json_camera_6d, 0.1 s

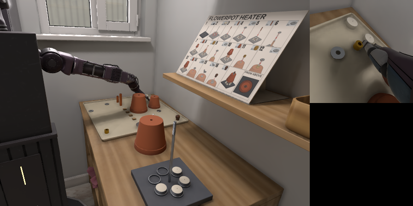R -125 -9 1425, -18 92 35, 83 -5 56, 25, tips 47 87 62, 22 120 81, 4 129 85, -15 121 82, -34 103 71. Base. Camera 1319, 5 -93 -37
{"arm": {"position": [-0.125, -0.009, 1.425], "rotation": [-0.534, -0.389, 0.751, 0.825, -0.046, 0.563], "gripper": 0.025, "thumb": [0.047, 0.087, 0.062], "index": [0.022, 0.120, 0.081], "middle": [0.004, 0.129, 0.085], "ring": [-0.015, 0.121, 0.082], "little": [-0.034, 0.103, 0.071]}, "base": [0.000, 0.000, 0.000]}

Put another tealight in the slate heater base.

{"arm": {"position": [-0.118, -0.018, 1.428], "rotation": [-0.558, -0.378, 0.739, 0.817, -0.094, 0.569], "gripper": 0.025, "thumb": [0.047, 0.087, 0.062], "index": [0.022, 0.119, 0.082], "middle": [0.004, 0.129, 0.085], "ring": [-0.015, 0.122, 0.082], "little": [-0.034, 0.103, 0.072]}, "base": [0.000, 0.000, 0.000]}
